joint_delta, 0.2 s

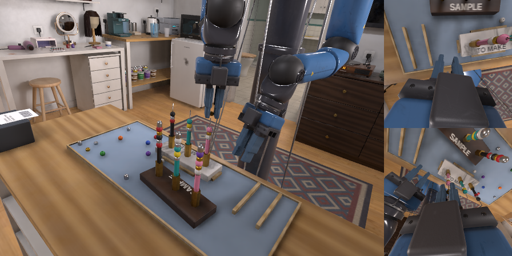R joints -38 19 89 0 -108 -4, 455 71 192, 0 0 -100, 67 -75 0, 11. L joints -8 -17 108 4 -67 -11, 415 152 91, 38 -13 -92, -32 -95 0, 22. Torso joints 801. Base. Camera 892 354 404, -71 -55 -45, -64 77 7

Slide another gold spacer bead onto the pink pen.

R500499498500505499498 B500500500
